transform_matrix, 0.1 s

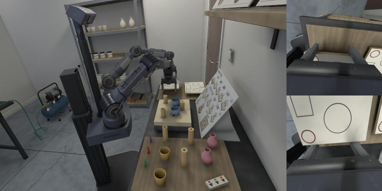R 526 52 80, 3 7 -100, 91 -41 0, 90. L 624 271 82, -3 -7 -100, 91 -41 0, 90. Base. Camera 120 -1059 644, 15 88 -45, 97 -22 -12
right matrix: 0.411 0.911 0.028 0.526 0.909 -0.412 0.070 0.052 0.076 -0.003 -0.997 0.080; gripper: 0.090
left matrix: 0.410 0.911 -0.032 0.624 0.909 -0.412 -0.071 0.271 -0.078 0.000 -0.997 0.082; gripper: 0.090
base: 0.000 0.000 0.000

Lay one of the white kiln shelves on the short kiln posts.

right matrix: 0.418 0.907 0.040 0.521 0.902 -0.420 0.096 0.038 0.104 -0.004 -0.995 0.128
left matrix: 0.418 0.908 -0.040 0.614 0.903 -0.419 -0.094 0.240 -0.102 0.003 -0.995 0.128
